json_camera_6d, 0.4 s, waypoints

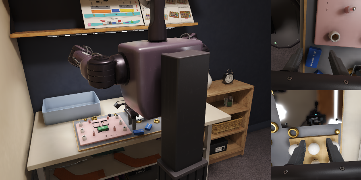R 95 39 1472, 4 94 33, -36 -30 89, 43. L -19 205 1226, 4 94 34, -35 -30 89, 56. Base. Camera 1459, -4 -94 -34
{"right": {"position": [0.095, 0.039, 1.472], "rotation": [-0.934, 0.153, -0.324, -0.356, -0.298, 0.886], "gripper": 0.043}, "left": {"position": [-0.019, 0.205, 1.226], "rotation": [-0.937, 0.149, -0.315, -0.347, -0.304, 0.887], "gripper": 0.056}, "base": [0.000, 0.000, 0.000]}

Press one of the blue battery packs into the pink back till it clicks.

{"right": {"position": [0.094, 0.039, 1.472], "rotation": [-0.933, 0.156, -0.323, -0.357, -0.300, 0.885], "gripper": 0.043}, "left": {"position": [0.019, 0.207, 1.236], "rotation": [-0.981, 0.103, -0.166, -0.191, -0.324, 0.927], "gripper": 0.056}, "base": [0.000, 0.000, 0.000]}
